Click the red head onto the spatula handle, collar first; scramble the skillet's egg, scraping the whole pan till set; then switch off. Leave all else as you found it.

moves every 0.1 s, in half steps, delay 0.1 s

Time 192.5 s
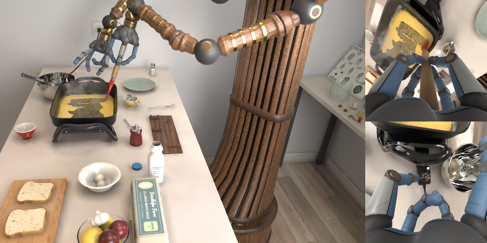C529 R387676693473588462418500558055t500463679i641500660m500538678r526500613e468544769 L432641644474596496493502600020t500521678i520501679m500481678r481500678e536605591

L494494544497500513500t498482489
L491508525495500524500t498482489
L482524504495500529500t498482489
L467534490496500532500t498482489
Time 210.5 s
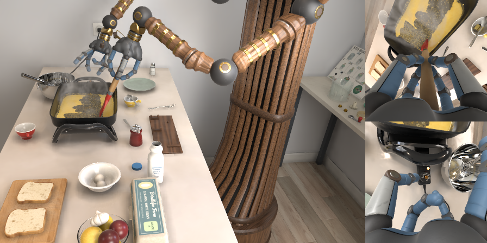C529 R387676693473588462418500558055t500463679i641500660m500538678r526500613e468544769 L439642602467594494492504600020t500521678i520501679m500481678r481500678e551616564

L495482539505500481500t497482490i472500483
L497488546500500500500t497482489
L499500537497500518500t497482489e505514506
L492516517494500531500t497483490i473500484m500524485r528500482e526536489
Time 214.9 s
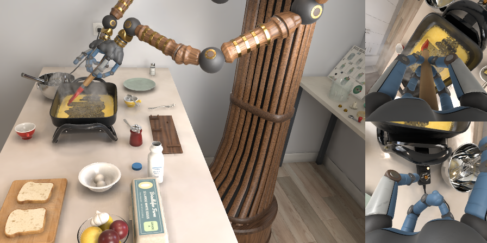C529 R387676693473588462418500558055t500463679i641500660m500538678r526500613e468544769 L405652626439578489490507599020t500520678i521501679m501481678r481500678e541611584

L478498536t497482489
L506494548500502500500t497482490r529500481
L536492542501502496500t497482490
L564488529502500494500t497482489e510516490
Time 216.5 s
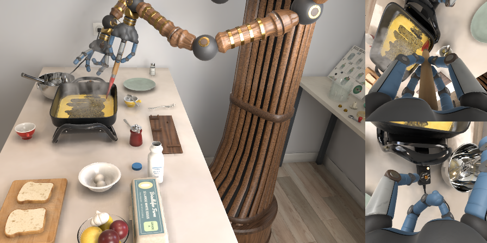C529 R387676693473588462418500558055t500463679i641500660m500538678r526500613e468543769 L430640650470595495493503600020t500521678i521501679m500481678r481500678e534602596

L472532494496500532500t497482489
L459536488494500534500t497482489e517530488
L443534486494500531500t497482490e506512499
L427528484496500525500t497482490e495496516
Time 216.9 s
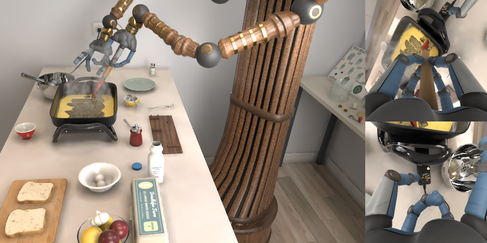C529 R388676693473588462418500558055t500463679i641500660m500538678r526500613e468543768 L421647649450586491492506599020t500521678i520501679m500481678r481500678e538609594

L423520486497500518500t497482489r530500480e488482529
L428514485497500513500t497482489e483472532
L443508486499500512500t497482489e484472531
L463502489t497482489r529500481
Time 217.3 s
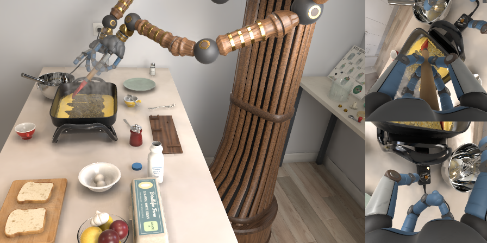C529 R387676693473588462418500558055t500463679i641500660m500538678r526500613e468544769 L404652646440579489491507599020t500521678i520501679m500481678r481500678e535607598

Lt497482489
L510502497t497482489
L530500503501502498500t497482489
L554490509502502494500t497484491i475500485m500522487r526500483
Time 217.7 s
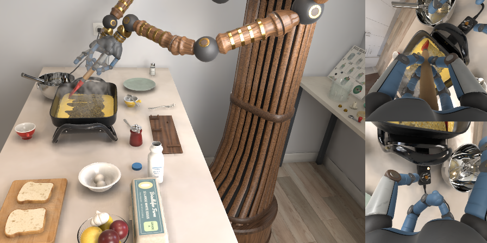C529 R388676693473588462418500558055t500463679i641500660m500538678r526500613e468543768 L402652646439578489490507599020t500520678i521501679m501481678r481500678e535605600

L575482514501500488500t498487493i478500488m500518490r523500486
L586478516502500484500t498485491i476500486m500521488r526500483e508512483
L585474517504500478500t498482490i473499484m500524486r529500481e500498490
L571468512505498471500t498481489i471499482m499525484r530500479e489478504
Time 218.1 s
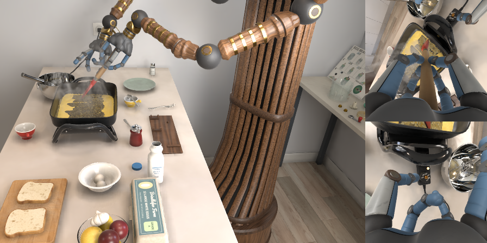C529 R388676693473588462418500558055t500463679i641500660m500538678r526500613e468543769 L418649649446583491492506600020t500521678i521501679m501481678r481500678e538611594

L555466510506500466500t498482489e478462519
L540470508507500465500t498482489r529500481e472452526
L526476495506500466500t498482489m500525485
L519476475505500471500t498482489i472500483
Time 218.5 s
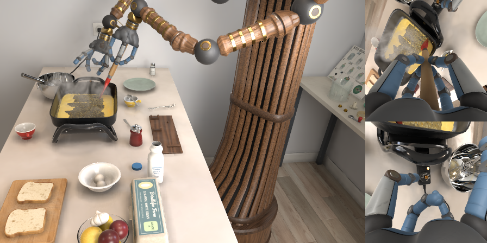C529 R387676693473588462418500558055t500463679i641500660m500538678r526500613e468544769 L429643651466594494493503600020t500520678i521501679m500481678r481500678e536606594

L519480459503498482500t498482489r530500480
L520486455501498498500t498482490
L517490465499500504500t498482490
L509492485499500504500t498484491i475500485m499522487r527501483
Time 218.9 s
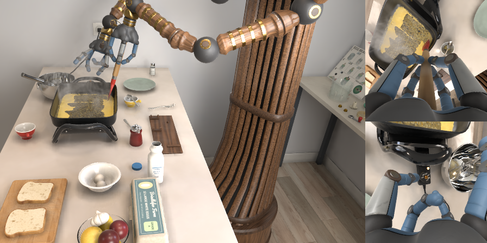C529 R387676693473588462418500558055t500463679i641500660m500538678r526500613e468543768 L433640642474596496492502600020t500520678i521501679m501480678r481500678e535603592

Lt498483490i473499484m499524486r529501481
Lt498482489i471499482m499525484r530500479
Lt498482489
Lt498482490r529500481
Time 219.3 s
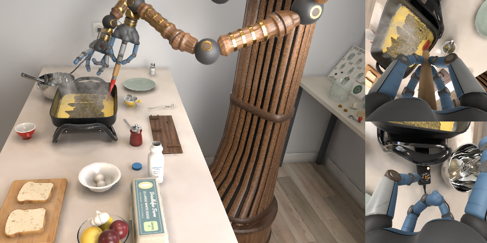C529 R387676693473588462418500558055t500463679i641500660m500538678r526500613e468544769 L433639642473596496492502600020t500520678i521501679m501480678r481500677e536604590

Lt498482489
Lt498482489
L500504497498500506500t498482489
L488520496494498521500t498482489
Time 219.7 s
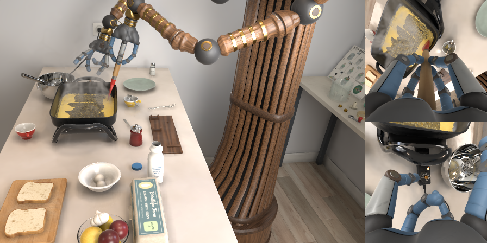C529 R387676693473588462418500558055t500463679i641500660m500538678r526500613e468543769 L433639641472596496492502600020t500520678i521501679m501480678r481500677e536604590

L475532496492498530500t498482489
L464536495493498532500t498482489e517530491
L450532489494500531500t498482489e511518496
L440514487495500526500t498482489e500502507
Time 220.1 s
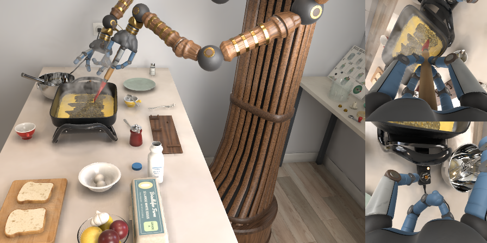C529 R388676693473588462418500558055t500463679i641500660m500538678r526500613e468543769 L425646640453588490490506599020t500520678i521501679m501480678r481500678e539611587

L433496479497500520500t498482489e489484511
L428482460497500518500t498482489e484472505
L430482444496500515500t498482489e484470501
L441502439499502512500t498482489e489480501
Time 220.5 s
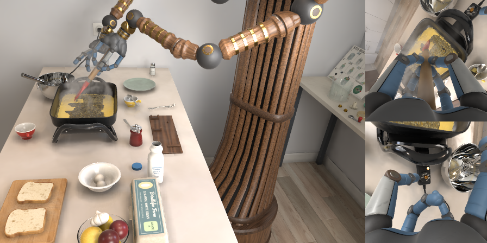C529 R387676693473588462418500558055t500463679i641500660m500538678r526500613e468544769 L408645633441580487489507599020t500520678i521501679m501480678r481500677e538609588

L458522450500502510500t498482489e495492504
L481536473t498482489
L503534492t498482489
L522514504500500500500t498482489
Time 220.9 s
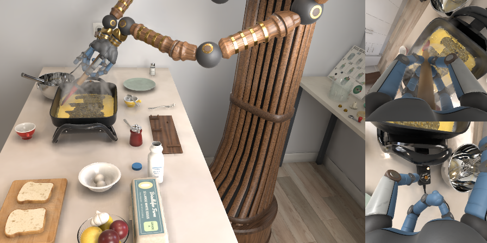C529 R387676693473588462418500558055t500463679i641500660m500538678r526500613e468543769 L400651625438577488489507599020t500520678i521501679m501480678r481500677e537607588

L541496506500500497500t498482489
L563490510500500493500t498482489
L579486515503500490500t498482489r529501481e516518479
L586482516504500485500t498482489e512512481
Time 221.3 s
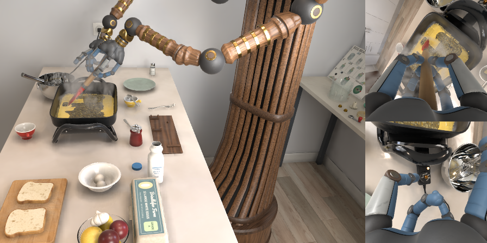C529 R387676693473588462418500558055t500463679i641500660m500538678r526500613e468543769 L410651627440579488490507599020t500520678i521501679m500480678r481500678e541613584

L582474515502500481500t498482489e503502490
L570460514503500477500t498482489i471500482e487482500
L560444503505498471500t498482489e476462505
L555430487507498465500t498482489e469444501
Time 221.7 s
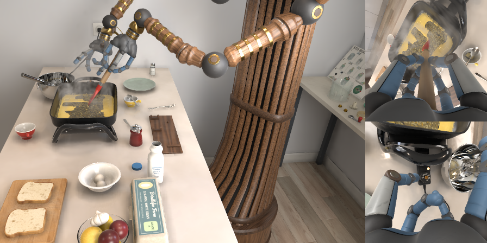C529 R388676693473588462418500558055t500463679i641500660m500538678r526500613e468544769 L427644630451587490491506599020t500520678i521501679m500480678r481500678e544615580

L547436468506500462500t498482489
L530464458508500460500t498482489
L516494462507500465500t498482490
L507516480t498482490
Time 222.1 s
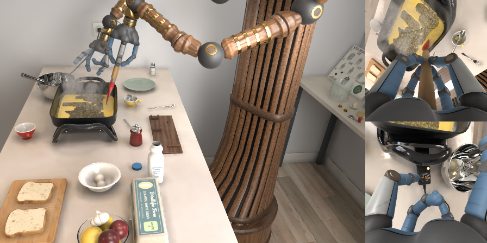C529 R388676693473588462418500558055t500463679i641500660m500538678r526500613e468544769 L435635623477597495491503600020t500520678i521501679m500480678r481500678e539605579

L507522498500500497500t498482489
L510518503496500512500t498482489
L507512500495500524500t498482489
L495518496494500531500t498482489
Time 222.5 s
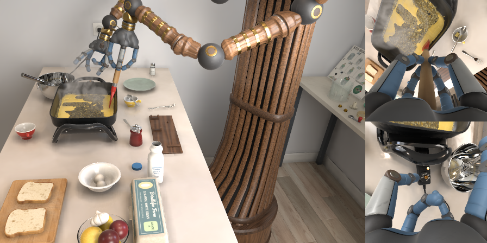C529 R387676693473588462418500558055t500463679i641500660m500538678r526500613e468543769 L436640622475597494492504600020t500520678i521501679m500481678r481500678e539606579

L478528493494500534500t498482489
L462534494494500534500t498482490e525534491
L449530491494500531500t498482490e514520495
L439514488496500525500t498482489r529500481e499502504
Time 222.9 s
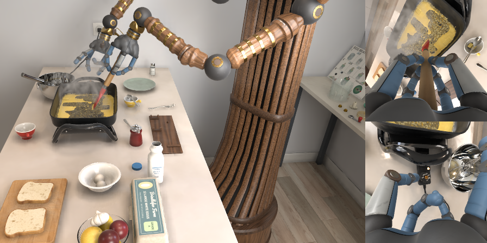C529 R388676693473588462418500558055t500463679i641500660m500538678r526500613e468544769 L428646620453588490490506599020t500520678i521501679m500481678r481500678e546615575

L433496479497500520500t498482489e487484507
L428480460497500518500t498482489
L430482444498500516500t498482489
L441500439499500512500t498482489
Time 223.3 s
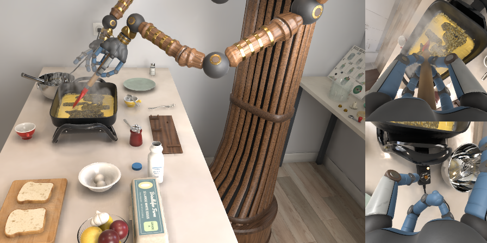C529 R387676693473588462418500558055t500463679i641500660m500538678r526500613e468544769 L412645614441580488489507599020t500520678i521501679m500481678r481500678e545613575

L458516450498500509500t498482489
L481510473t498482489
L498498493t498482490
Lt498482490
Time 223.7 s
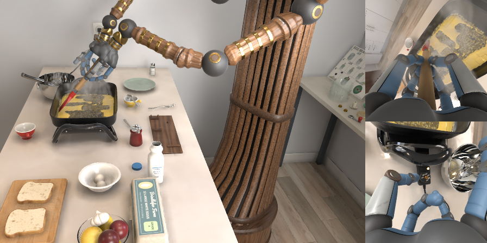C529 R387676693473588462418500558055t500463679i641500660m500538678r526500613e468543769 L403648605438577487489507599020t500520678i521501679m500480678r481500678e543611575

Lt498482489
Lt498482489
Lt498482489
L504498498t498482489
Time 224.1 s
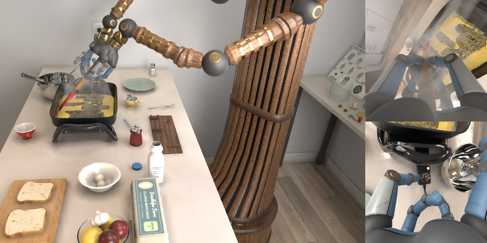C529 R387676693473588462418500558055t500463679i641500660m500538678r526500613e468543769 L403647605438577487489508599020t500520678i521501679m500481678r481500678e543611575

Lt498482489e494490501
Lt498482490
Lt498482490
Lt498482490
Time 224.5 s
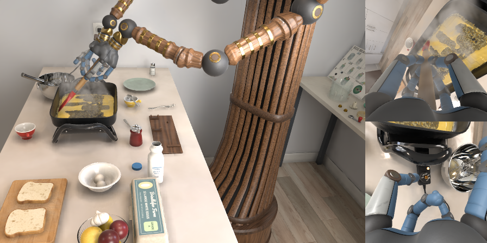C529 R387676693473588462418500558055t500463679i641500660m500538678r526500613e468544769 L403648605438577487489507599020t500520678i521501679m500481678r481500678e543611574

Lt498482489
L504512501500502503500t498482489
L506530499t498482489m499525485
L514526501t498482490
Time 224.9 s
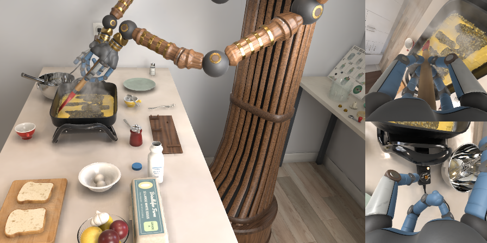C529 R387676693473588462418500558055t500463679i641500660m500538678r526500613e468543769 L404650605437577488489507599020t500520678i521501679m500481678r481500678e544612574

L529504505501500498500t498482490
L552490507502500497500t498482489
L573486510503500492500t498482489e521520479
L583484516503500487500t498482489e517514481
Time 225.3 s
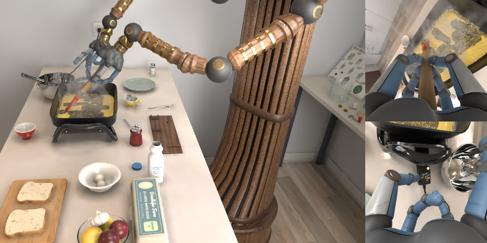C529 R387676693473588462418500558055t500463679i641500660m500538678r526500613e468544769 L411651607438578489490506599020t500520678i521501679m500481678r481500678e548617572

L585478517502500484500t498482490e511506486
L576468516503500480500t498482489
L564450512504500475500t498482489
L556436495506500469500t498482489
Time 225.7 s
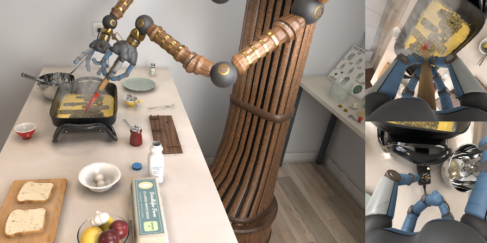C529 R388676693473588462418500558055t500463679i641500660m500538678r526500613e468544769 L429646610448585491491505599020t500520678i521501679m500480678r481500678e552620568

L552430475506500462500t498482489
L539450462508500460500t498482489
L522478459506500462500t498482489
L511506473505498474500t498482489e472456506
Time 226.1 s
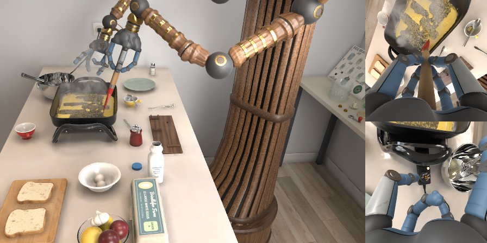C529 R387676693473588462418500558055t500463679i641500660m500538678r526500613e468544769 L439635604472596495492503600020t500520678i521501679m500480678r481500678e547610566

L506520489t498482489
L508522499498500506500t498482489
L512512501497500518500t498482489
L501514498494500528500t498482489
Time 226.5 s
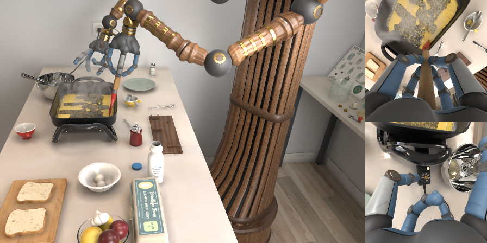C529 R387676693473588462418500558055t500463679i641500660m500538678r526500613e468544769 L440640602476597496491502600020t500520678i521501679m500480678r481500678e545608566

L487526497493500532500t498482489
L469532494494500534500t498482489
L456534491494500534500t498482489
L444520487494500528500t498482489
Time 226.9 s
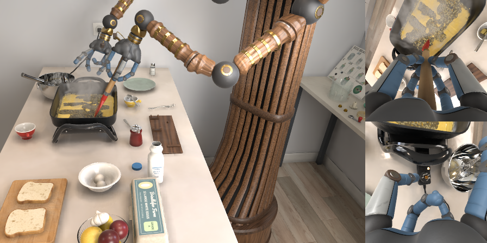C529 R388676693473588462418500558055t500463679i641500660m500538678r526500613e468544769 L434645601454588491490505599020t500520678i521501679m500480678r481500678e553618563

L437502487496500522500t498482489e490492507
L429486471497502518500t498482489e479474501
L427478451497502518500t498482489e476466499
L433490439499500514500t498482489e480472500
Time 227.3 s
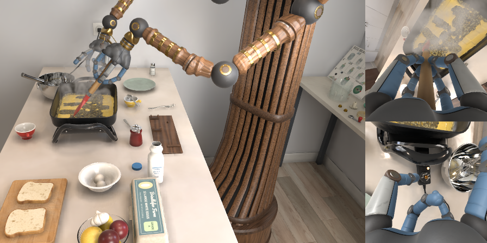C529 R387676693473588462418500558055t500463679i641500660m500538678r526500613e468544769 L418646596441580489490507599020t500520678i521501679m500480678r481500678e553619564

L447512441499500512500t498482489i470499481r528501481e486482502
L469532461t498482489
L491536485499500504500t498482489
L514524501t498482489
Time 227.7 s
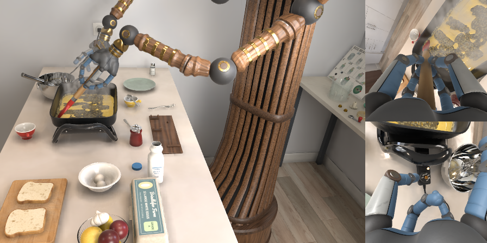C529 R387676693473588462418500558055t500463679i641500660m500538678r526500613e468544769 L407650585437577488490507599020t500520678i521501679m500480678r481500677e551615564

L531504506500500500500t498482490
L551492509501500496500t498482490
L571488512502500491500t498482489m500526484e522516484
L582484515503500487500t498482489e522512481
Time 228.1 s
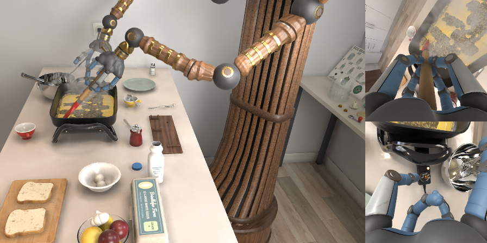C529 R387676693473588462418500558055t500463679i641500660m500538678r526500613e468544769 L415651587438578489490506599020t500520678i521500679m500480678r481500678e555620563

L585478515503500482500t498482489e514506485
L577466514504500478500t498482489e497490490
L564450512504500475500t498482489e479468491
L556436495506498469500t498482489i470500481e465446490
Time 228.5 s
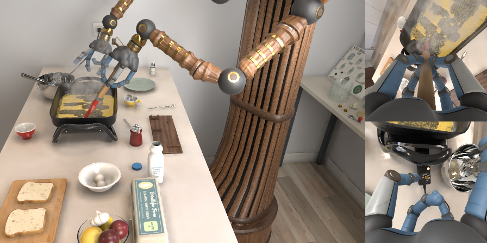C529 R388676693473588462418500558055t500463679i641500660m500538678r526500613e468544769 L433646590448585490491505599020t500520678i521501679m500480678r481500677e560623559

L552430475508498463500t498482489e459432488
L542452462506500466500t498482489
L529484459504500475500t498482489
L516500472504500485500t498482490r528500482
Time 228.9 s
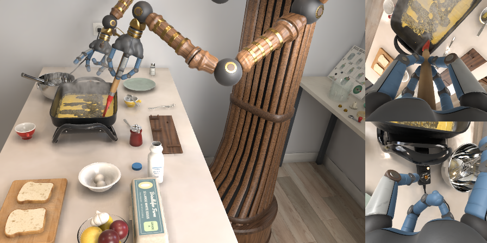C529 R387676693473588462418500558055t500463679i641500660m500538678r526500613e468544769 L443636585469595494491504600020t500520678i521501679m501480678r481500677e554613555

L509498489t498482490
Lt498482489
Lt498482489
Lt498482489
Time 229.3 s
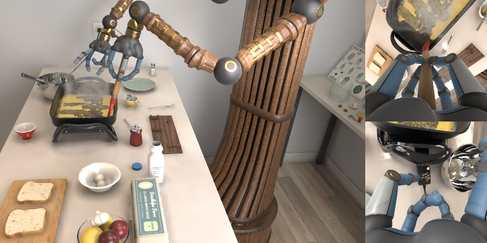C529 R387676693473588462418500558055t500463679i641500660m500538678r526500613e468544769 L444636582473596495491502600020t500520678i521501679m501480678r481500677e554611554

Lt498482490
L503504500t498482490
L503518500500500500500t498482490
L503524500499500502500t498482489
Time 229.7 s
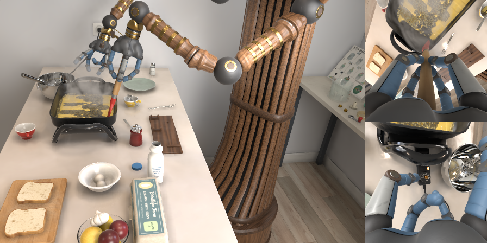C529 R387676693473588462418500558055t500463679i641500660m500538678r526500613e468544769 L444637582473596495491503600020t500520678i521501679m501480678r481500677e554611555

L501516498500500507500t498482489
L497510498498500516500t498482489r528501482
L488516496495500524500t498482489
L478526496494500528500t498482489
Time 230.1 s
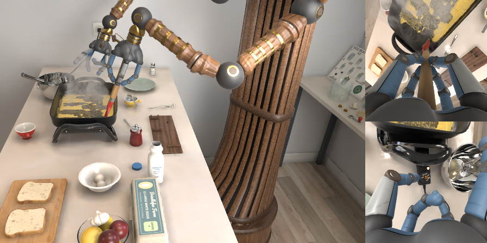C529 R387676693473588462418500558055t500463679i641500660m500538678r526500613e468544769 L442642582465594494491503600020t500520678i521501679m501480678r481500677e557615555

L465530493495500529500t498482489e526532499
L457526490495500526500t498482490
L449510488496500522500t498482490
L440494489497500518500t498482490
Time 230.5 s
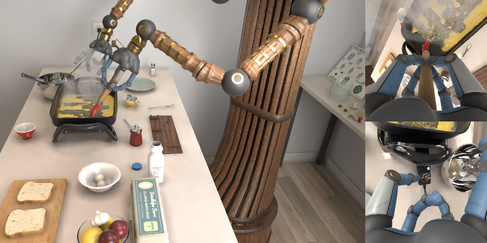C529 R388676693473588462418500558055t500463679i641500660m500538678r526500613e468544769 L433647580448585490490505599020t500520678i521501679m501480678r481500677e562622554

L434480487498500516500t498482489
L434480487499500514500t498482489e467468510
L441500488499500512500t498482489i470499481
L457520490498500509500t498482489
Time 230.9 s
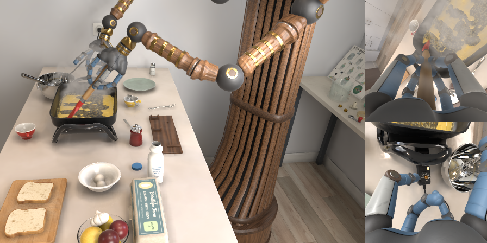C529 R387676693473588462418500558055t500463679i641500660m500538678r526500613e468544769 L417645577440579489489506599020t500520678i521501679m501480678r481500677e557618557

L481534495t498482489
L503532500t498482489
L522516501t498482490
L534502501500500497500t498483490
